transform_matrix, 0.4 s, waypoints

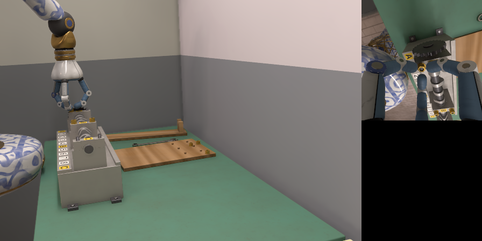R 318 132 154, 0 0 -100, 72 -70 0, 18, tips 0 -17 132, 15 9 133, -14 9 133. Base. Camera 306 -1027 353, 29 93 -22, 95 -30 -4
matrix: 0.697 0.718 0.002 0.318 0.718 -0.697 0.004 0.132 0.004 -0.001 -1.000 0.154; gripper: 0.018; thumb: 0.000 -0.017 0.132; index: 0.015 0.009 0.133; middle: -0.014 0.009 0.133
base: 0.000 0.000 0.000

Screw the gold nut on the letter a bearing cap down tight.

matrix: 0.594 0.805 0.002 0.318 0.805 -0.594 0.004 0.132 0.004 -0.001 -1.000 0.150; thumb: 0.000 -0.016 0.132; index: 0.014 0.008 0.132; middle: -0.014 0.009 0.132
